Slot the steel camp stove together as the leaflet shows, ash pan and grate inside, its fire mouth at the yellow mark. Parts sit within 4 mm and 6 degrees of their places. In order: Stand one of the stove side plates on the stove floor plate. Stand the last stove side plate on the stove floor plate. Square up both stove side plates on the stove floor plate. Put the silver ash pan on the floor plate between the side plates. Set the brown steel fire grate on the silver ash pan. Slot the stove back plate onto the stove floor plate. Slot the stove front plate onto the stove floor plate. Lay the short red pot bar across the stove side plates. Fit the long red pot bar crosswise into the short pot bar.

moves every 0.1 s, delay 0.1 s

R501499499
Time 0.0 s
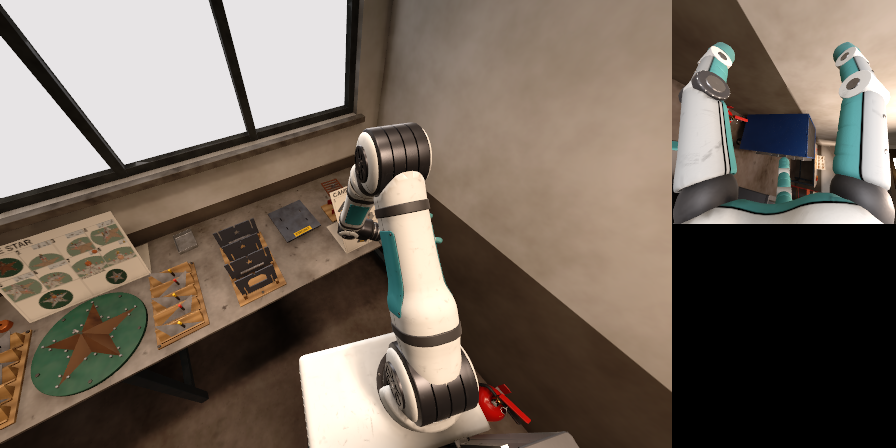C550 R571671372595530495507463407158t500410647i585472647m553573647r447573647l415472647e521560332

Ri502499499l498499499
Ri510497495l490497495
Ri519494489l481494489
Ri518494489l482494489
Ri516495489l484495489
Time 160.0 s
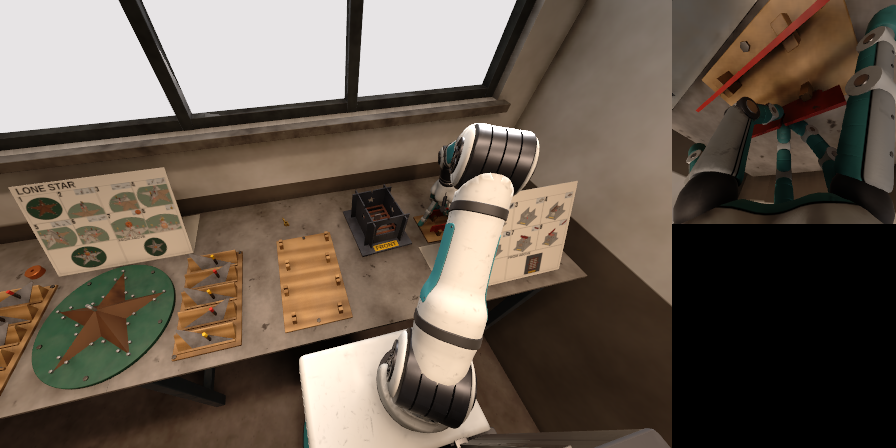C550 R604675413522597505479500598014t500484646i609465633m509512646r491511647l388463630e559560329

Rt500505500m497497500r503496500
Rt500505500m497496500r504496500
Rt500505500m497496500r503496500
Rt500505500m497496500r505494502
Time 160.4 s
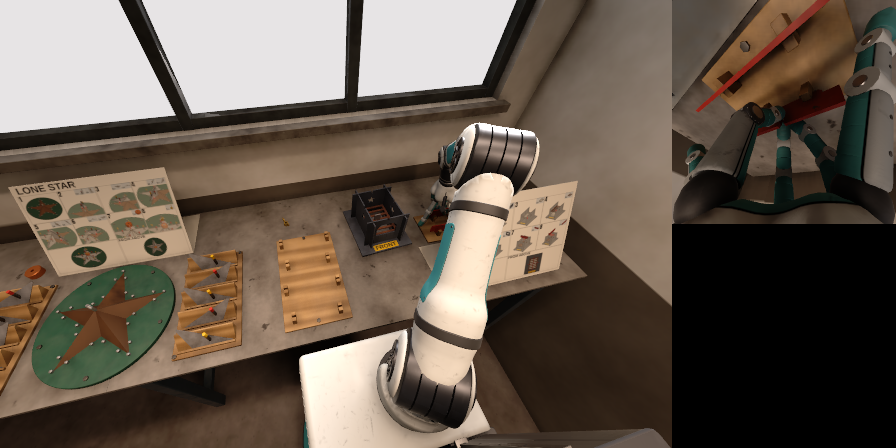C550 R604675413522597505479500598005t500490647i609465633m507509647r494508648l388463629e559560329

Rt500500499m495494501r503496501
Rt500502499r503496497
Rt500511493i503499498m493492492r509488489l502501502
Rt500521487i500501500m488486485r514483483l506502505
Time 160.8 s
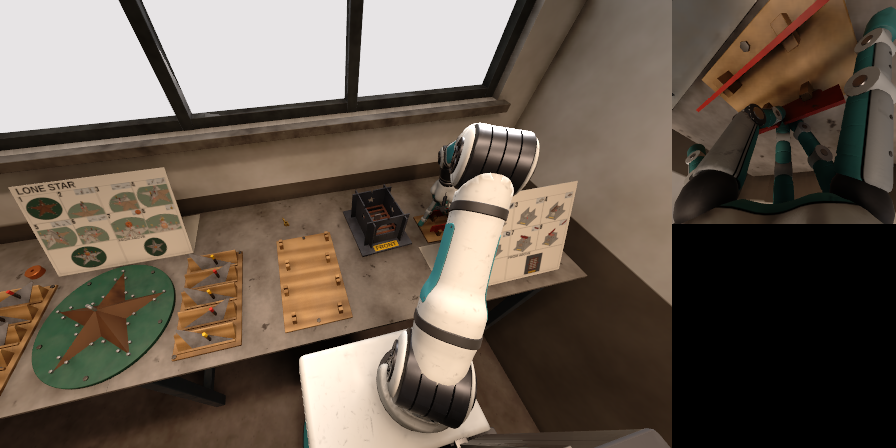C550 R604675413522597505479500598002t500490647i609465633m506506650r494506650l388463630e559560329

Rt500526481i496501503m485482480r517479479
Rt500524482i494502505r516479481l506502505
Rt500523483i494502505r517477482l506502505
Ri494502505l506502505
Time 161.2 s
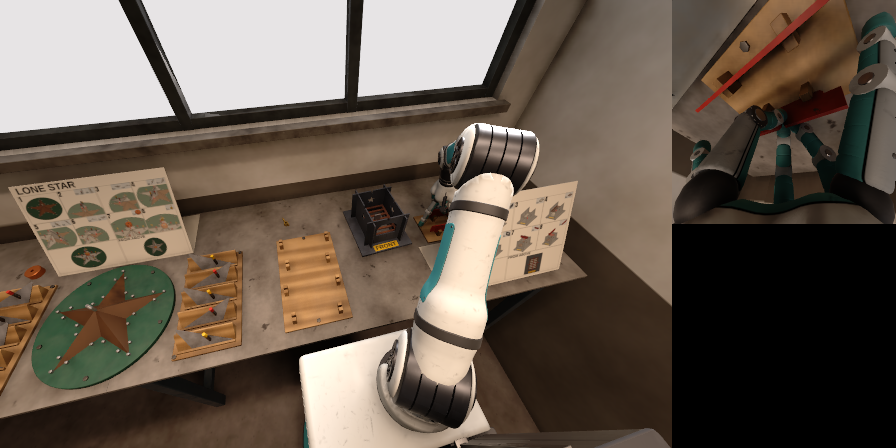C550 R604676413522597505479500598000t500493645i605466636m506507647r495506649l395466636e559560329

R500495499i494502504m485481483l506502504
R500491499r517477481l506502504
R499487498r517477480l506502504
R499484498i496501502l507502504
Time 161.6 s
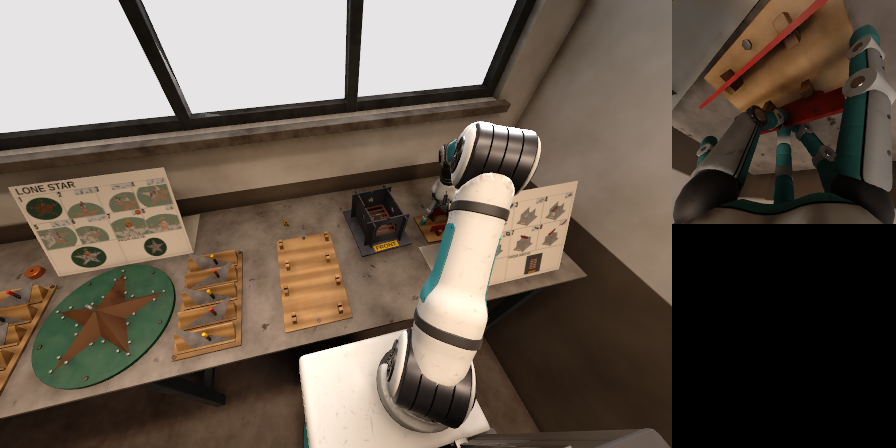C550 R604673413522597505479500598000t500493646i599468641m506506647r495506649l401468640e559560329

R500481499i495501503m485482484l505502503
R500482500
R499489499i496501502m485482483r516476480l503501501
hold
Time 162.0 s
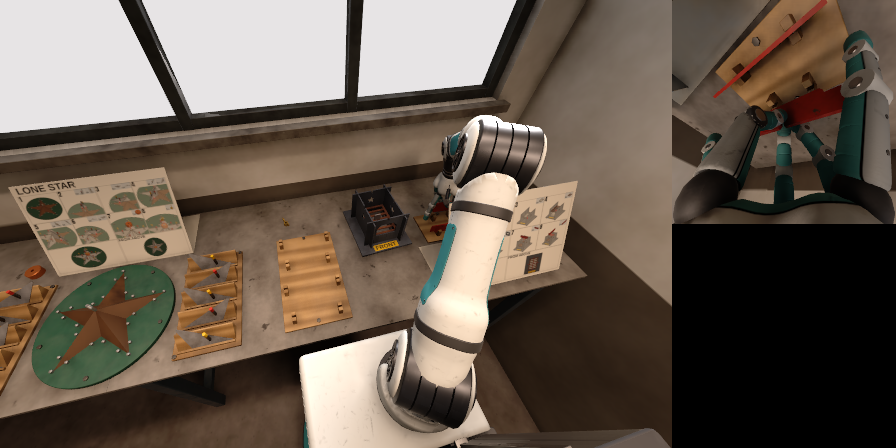C550 R603667413522597505479500598000t500493645i594469643m506506647r496506649l407470643e558557326

hold
Ri498501501l502501501
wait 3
R499498499
hold
Rt500522484i499501500m484482482
hold
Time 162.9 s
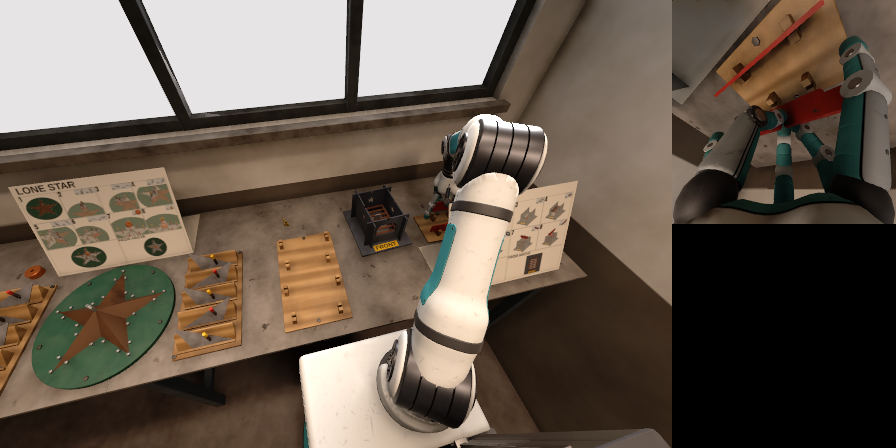C550 R603666413522597505479500598000t500493646i590471645m506506647r495506649l411471645e558557326

hold
R499489499i499500500m485482484r516475480
R497479498
R488469496501500499500
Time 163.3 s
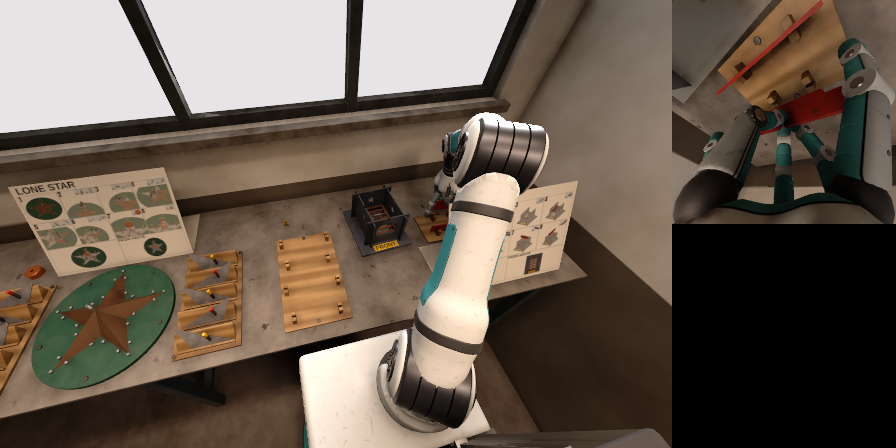C550 R603662413522597505479500598000t500493646i589471645m506506647r495506649l411471645e557555324

R478463495502500499500
R467463492502500499500
R460469491502499499500t500522485m484481483r516475479
R455475490503499499500
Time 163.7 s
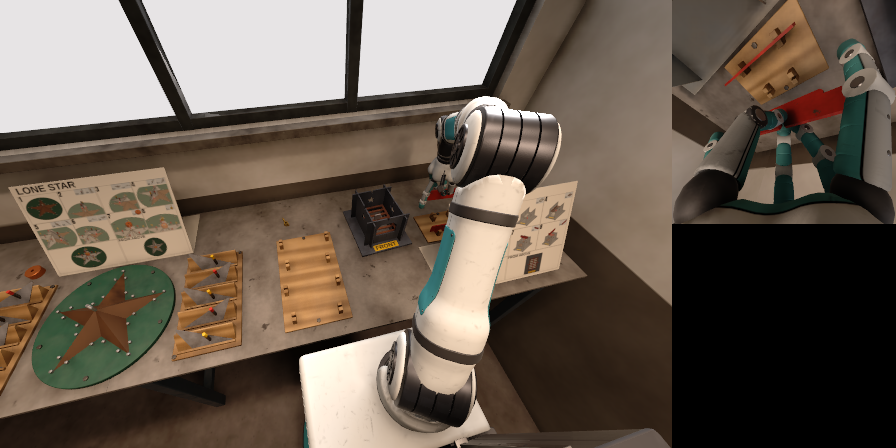C550 R589647411524597508479497598000t500493646i589471645m506506647r495506649l411471645e549546315

R453480489504499499500
R451484488504498499500
R450487488504498500500
R450490489503499500500
